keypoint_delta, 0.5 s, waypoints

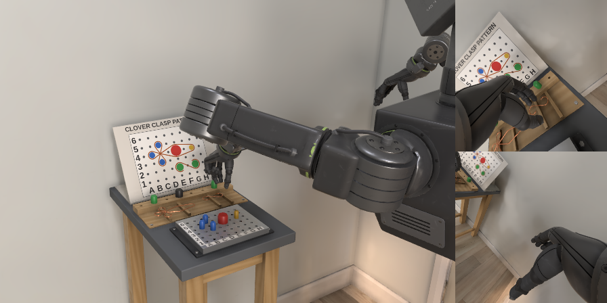R 478 345 1290, 0 100 0, -67 0 74, 81, tips 13 -10 103, 18 89 104, 3 90 105, -11 90 102, -24 88 86. L -11 527 1155, 1 100 -1, 53 -2 -85, 27, tips 13 -19 105, 20 -59 105, 5 -59 106, -8 -34 55, -18 -32 50. Base. Camera 1378, 0 35 94, 100 -1 0

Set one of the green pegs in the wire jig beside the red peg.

R500500500 L476509572496502507501500500t500500500i500500500m500500500r500500500l500500499 B500500500
